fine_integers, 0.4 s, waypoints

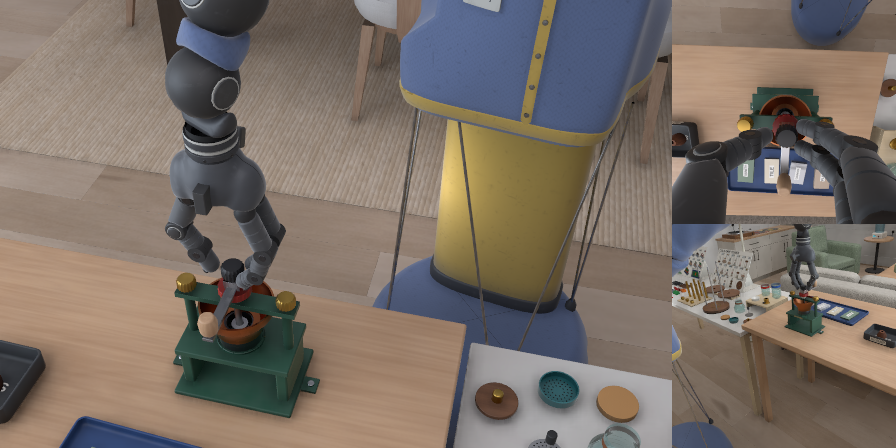R 740 -192 221, -1 1 -100, -14 99 1, 29, tips 0 -26 176, 15 25 178, -15 25 178. Camera 1332 227 925, -68 -31 -67, -41 91 0
74012,-19210,22078,2274,-31284,-98,2898,0,-2623,17625,1517,2518,17825,-1517,2532,17818

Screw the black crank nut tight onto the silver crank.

74158,-19005,22086,14411,-27890,-102,2941,0,-2721,17625,1517,2503,17835,-1517,2512,17828
